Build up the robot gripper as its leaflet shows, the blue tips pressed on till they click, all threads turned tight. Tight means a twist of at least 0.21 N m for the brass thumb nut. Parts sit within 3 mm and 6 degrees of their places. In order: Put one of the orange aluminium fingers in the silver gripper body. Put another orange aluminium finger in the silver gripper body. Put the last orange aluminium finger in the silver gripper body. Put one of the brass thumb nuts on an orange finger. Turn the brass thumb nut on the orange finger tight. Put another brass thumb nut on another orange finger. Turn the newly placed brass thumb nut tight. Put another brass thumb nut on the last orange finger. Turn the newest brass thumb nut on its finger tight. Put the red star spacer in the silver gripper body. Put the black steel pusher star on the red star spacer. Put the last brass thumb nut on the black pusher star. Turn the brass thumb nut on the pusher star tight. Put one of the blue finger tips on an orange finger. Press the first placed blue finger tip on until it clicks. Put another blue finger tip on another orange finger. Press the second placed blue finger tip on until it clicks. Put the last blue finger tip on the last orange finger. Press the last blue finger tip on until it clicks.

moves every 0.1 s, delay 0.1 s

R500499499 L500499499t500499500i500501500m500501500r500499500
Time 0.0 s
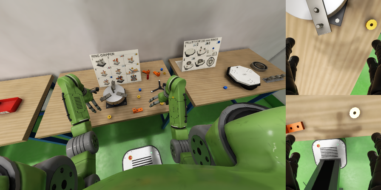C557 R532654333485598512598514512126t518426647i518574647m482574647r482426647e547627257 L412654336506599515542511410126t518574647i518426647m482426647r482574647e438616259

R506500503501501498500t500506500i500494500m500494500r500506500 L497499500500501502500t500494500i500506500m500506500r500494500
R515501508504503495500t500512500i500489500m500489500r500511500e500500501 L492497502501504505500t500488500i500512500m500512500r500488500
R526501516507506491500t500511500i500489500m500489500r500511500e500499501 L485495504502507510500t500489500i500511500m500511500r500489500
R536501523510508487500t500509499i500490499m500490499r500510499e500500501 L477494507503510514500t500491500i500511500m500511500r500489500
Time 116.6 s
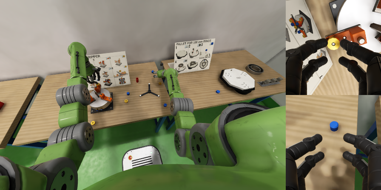C557 R535667424471564571593500538035t518474647i518525646m482525647r482474647e550612300 L407642376500600500485500401020t518518647i518482647m482482647r482518647e429586301

R514494461
R509505476
R503513491499500500500
R501510498499500500500
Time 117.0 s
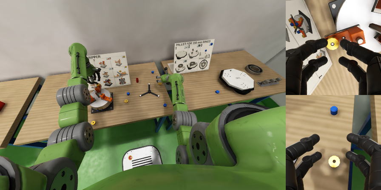C557 R542665407472565570593500537045t518469647i518531646m482531647r482469647e551617286 L406643376500600500485500401020t518518647i518482647m482482647r482518647e429587302

hold
R500500498
hold
hold
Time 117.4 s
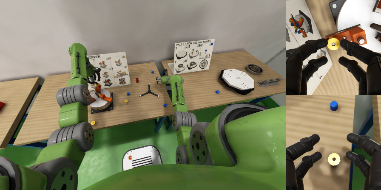C557 R542668406472566570593500537045t518469647i518531646m482531647r482469647e551617286 L406643376500600500485500401020t518518647i518482647m482482647r482518647e429587301

hold
R501512499e501497505
R501524499500499500500t500503500i500497500m500497500r500503500
R501526499t500509500i500492500m500492500r500508500
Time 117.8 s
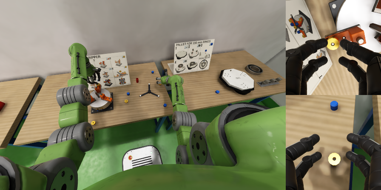C557 R542670406472566570593500538045t518469647i518531646m482531647r482469647e551617287 L406644376500600500485500401020t518518647i518482647m482482647r482518647e429587302

R501520499t500512500i500488500m500488500r500512500
R500510498t500505499i500493499m500493499r500507499
R500502498t500515495i500479493m500478493r500522493
Rt500502500i500497500m500499500r500500499
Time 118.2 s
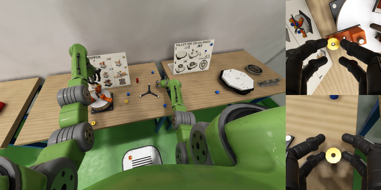C557 R542680406471566569592500538025t518480647i518521646m482522647r482478647e551620288 L406644376500600500485500401020t518518647i518482647m482482647r482518647e429587301

Rt500507498i500491497m500487496r500513496
Rt500512495i500484493m500474489r500526489
Rt500496501i500505502m500498500r500502500
Rm500498501r500502501
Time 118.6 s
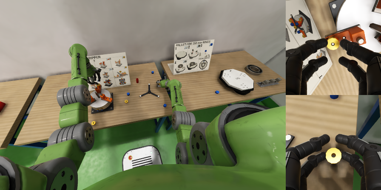C557 R542680406471566569592500538008t518487644i518511643m482520646r482480646e551620288 L406644376500600500485500401020t518518647i518482647m482482647r482518647e429588302

hold
Rm500496500
R500498499t500499501r500504500
R500490499m500495499
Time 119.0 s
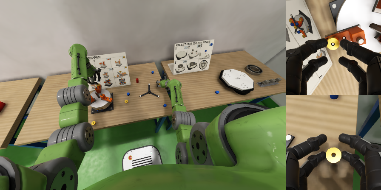C557 R542680406471566569592500538019t518482646i518518646m482521648r482479647e551620288 L406644376500600500485500401020t518518647i518482647m482482647r482518647e429587302

R500482500m500495498r500505499
R500478500m500494498r500506498
R500481498
R500488498m500494498r500507498
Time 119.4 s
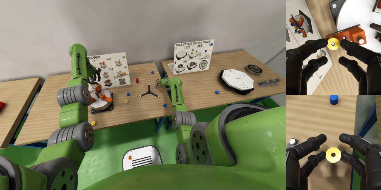C557 R542674406471566569592500538020t518481647i518518646m482520647r482479648e551618287 L406644376500600500485500401020t518518647i518482647m482482647r482518647e429587301

Rr500507498
Rm500493498
Rr500508497
hold
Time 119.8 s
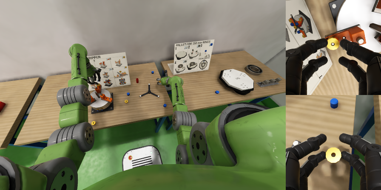C557 R542671406471566569592500538020t518481647i518518646m482520647r482479648e551617286 L406644376500600500485500401020t518518647i518482647m482482647r482518647e429587302

Rm500492497r500508497
Rr500508497
R495495496500498500500r500509497 L501494498t500504500i500495500m500496500r500504500
R486490489500494500500m500491497 L501483498t500510500i500489500m500490500r500510500
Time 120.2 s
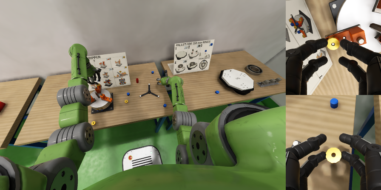C557 R542671406471566569592500538020t518481647i518518646m482520647r482480647e551617286 L406644376500600500485500401020t518518647i518482647m482482647r482518647e429587302

R477484482500489500500 L500476498t500512500i500488500m500488500r500512500
R469478476500485500500m500490497r500510497 L500476498i500491500
R464475473500482500500 L500483497
R463475473500482500500 L500492498
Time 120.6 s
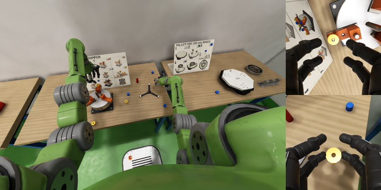C557 R533665399462566565586500551020t518481647i518518646m482520647r482480647e550616282 L407636376500600500486500401043t518530647i518471647m482471647r482529647e429583302

R463475473499482500500m500489497
R462475473499481500500r500511496 L500499499
R463474473500481500500m500489496
R463474473500481501500r500512496
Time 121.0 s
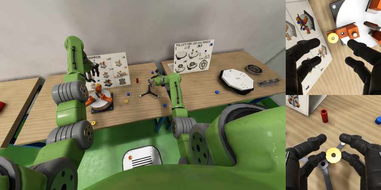C557 R517655388447567552570500571020t518481647i518518646m482520647r482480647e548613277 L407634376500600500485500401046t518531647i518469647m482469647r482531647e429581302

R464475473499482501500m500488496
R465477474499483500500
R470479477500485500500r500512496
R477484483500488501500m500487496
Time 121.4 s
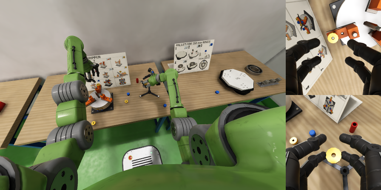C557 R503646378437567539552500585020t518481647i518518646m482520647r482480647e546610276 L407634376500600500485500401046t518531647i518469647m482469647r482531647e429581302

R486490489499492501500r500513496
R494495494
R499498498500498500500m500486496
R500499499500499500500
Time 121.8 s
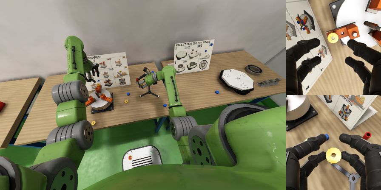C557 R494640371431567529539500592020t518481647i518518646m482520647r482480647e545608276 L407634376500600500485500401046t518531647i518469647m482469647r482531647e429581302

Rr500514496
B498503504
Rm500485495 B494512516
Rr500515495 B487525534
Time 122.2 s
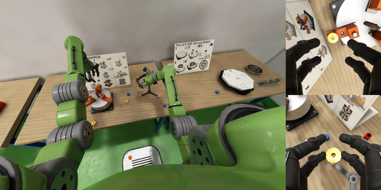C557 R494640371431567529539500592020t518481647i518518646m482520647r482480647e544608276 L407634376500600500485500401046t518531647i518469647m482469647r482531647e428581301

B481536549
B477543558
Rm500484495 B477544560
Rr500516495 B479539554
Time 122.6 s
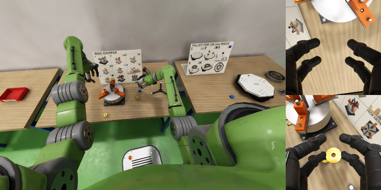C557 R493641370431566528538501592020t518481647i518518646m482520647r482480647e538608273 L405634375499600500486500401046t518531647i518469647m482469647r482531647e422581296

Rm500484494r500516494 B485529540
B492515521
hold
Rm500483494r500517494
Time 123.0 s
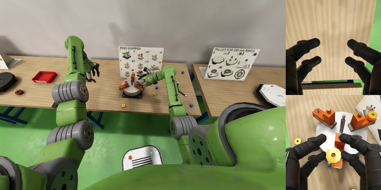C556 R497640372432567529539499592020t518481647i518518646m482520647r482480647e549608279 L409634377501600501485501401046t518531647i518469647m482469647r482531647e433581305

hold
hold
hold
Rm500483493r500518493
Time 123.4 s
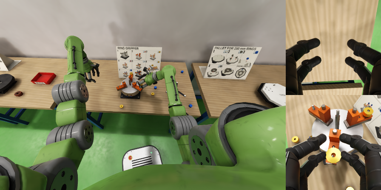C557 R493641371431566528539501592020t518481647i518518646m482520647r482480647e543608275 L406634376500600500485500401046t518531647i518469647m482469647r482531647e427581301

hold
hold
Rm500482493
Rr500519493
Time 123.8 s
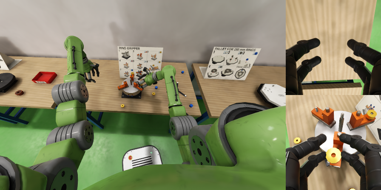C557 R495640371431567529539500592020t518481647i518518646m482520647r482480647e545608277 L407634376500600500485500401046t518531647i518469647m482469647r482531647e430581303

hold
hold
hold
Rm500481493r500519492
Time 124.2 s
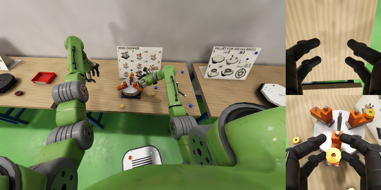C557 R494640371431567529539500592020t518481647i518518646m482520647r482480647e544608276 L406634376500600500485500401046t518531647i518469647m482469647r482531647e429581302

Rr500520492
hold
R501502499 L505502496500499498500
R501508499e500500502 L514507489499498493500e500511495
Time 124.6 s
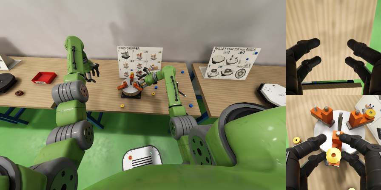C557 R494640371431567529539500592020t518481647i518518646m482520647r482480647e545608277 L407634376500600500485500401046t518531647i518469647m482469647r482531647e429581302

R501513499r500520492 L523513482498496489500e501516490
R501513499501500501500m500480492 L530517478498495485500e502516485
R501508499 L534520475498495483500e502521482
Rr500521492e500503501 L536521474498495482500e502523480
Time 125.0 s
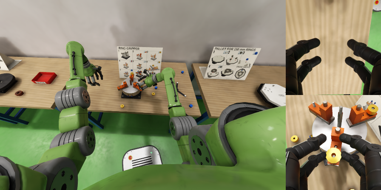C557 R495646371431566529538500592020t518481647i518518646m482520647r482480647e545609276 L416640370515599499491500400046t518531647i518469647m482469647r482531647e430588297

R500500499e500518504 L536522474498494482500e501511490
R500499499m500479492 L536521475499494482500
L536522474500494482500
L536521474500495481500
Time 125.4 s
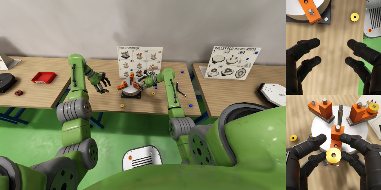C557 R495645372430566529539500592020t518481647i518518646m482520647r482480647e545613276 L432648360539592500499500400046t518531647i518469647m482469647r482531647e432594287

L536522473500495481500
Rr500522491 L536522474500495481500
Rm500478492 L535522475501495482500
L532522478501495484500
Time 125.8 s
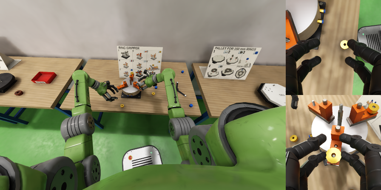C557 R495645372430566529538500592020t518481647i518518646m482520647r482480647e545613277 L446656351559581504506500400046t518531647i518469647m482469647r482531647e435604274

L525522482501496487500
Rm500478491 L514521490
Rr500523491 L505516496500499497500
Rm500477491 L501508498
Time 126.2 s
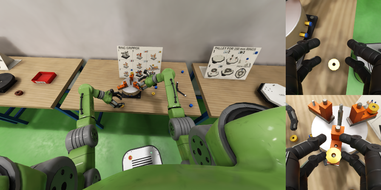C557 R494645372430566529539500592020t518481647i518518646m482520647r482480647e545613277 L458666343574567510513500401046t518531647i518469647m482469647r482531647e438612265

hold
hold
hold
hold
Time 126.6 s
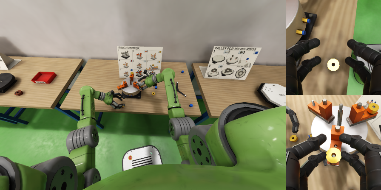C557 R495645372431566529539500592020t518481647i518518646m482520647r482481647e545613277 L459668343574566510513500401046t518531647i518469647m482469647r482531647e438612265

hold
Rm500476490r500524490 L500500500
L499500500
hold
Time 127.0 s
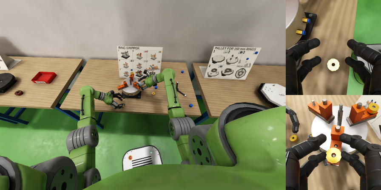C557 R494645372431566529539500592020t518481647i518518646m482520647r482481647e545613277 L459668343574566510513500401046t518531647i518469647m482469647r482531647e438612265

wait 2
R499500499
R497501500m500475489
R498501500r500525490
Re500503503
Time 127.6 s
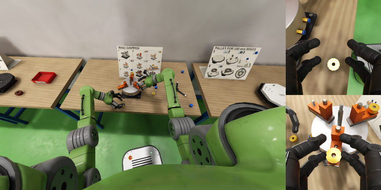C557 R494646372431566529539500592020t518481647i518518646m482520647r482481647e545613277 L458668343574566510513500401046t518531647i518469647m482469647r482531647e438612265

hold
L501499499
Rm500475489
R500500499
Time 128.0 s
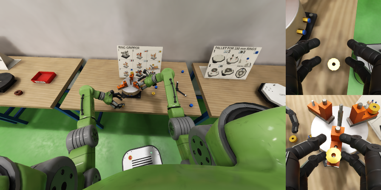C557 R494645372430566529539500592020t518481647i518518646m482520647r482480647e545613277 L458667343574566510513500401046t518531647i518469647m482469647r482531647e438612265

R500501500
R500502500m500474489r500526489
R501503499
R501505498
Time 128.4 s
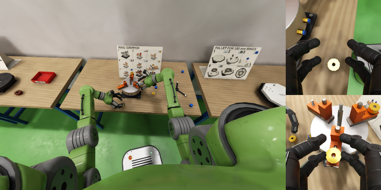C557 R494646372431566529538500592020t518481647i518518646m482519647r482480647e544613278 L458668343574566510513500401046t518531647i518469647m482469647r482531647e438612265

R500507498
R500505499
hold
Rr500527489
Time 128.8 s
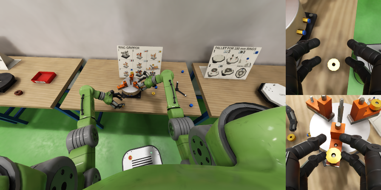C557 R494649372431566529539500592020t518481647i518518646m482519647r482480647e544614277 L458667343574566510513500401046t518531647i518469647m482469647r482531647e438612265

hold
Rt500498500i500502500m500475489r500525489
Rt500493500i500508501m500481491r500519491
Rt500489500i500512500m500487492r500514492
Rm500489492r500512493
Rm500490494r500510494
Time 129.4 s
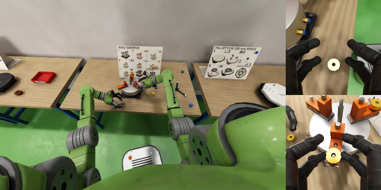C557 R494649372431566529539500592034t518475647i518525647m482520646r482480646e544614277 L458668343574566510513500401046t518531647i518469647m482469647r482531647e438612265

Ri500502500m500492495r500508495
Rm500494497r500507497
Rm500495498r500505498
Rm500497499r500504499
Rm500499500r500502499
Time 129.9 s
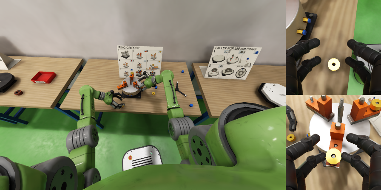C557 R494649372430566529539500592044t518470647i518530646m482521643r482479644e545614277 L459668343574566510513500401046t518531647i518469647m482469647r482531647e438612265

Rm500500501r500501500
Rm500502501r500499500
Rm500503501r500498501
Rm500505501r500496501
Rm500507502r500495502
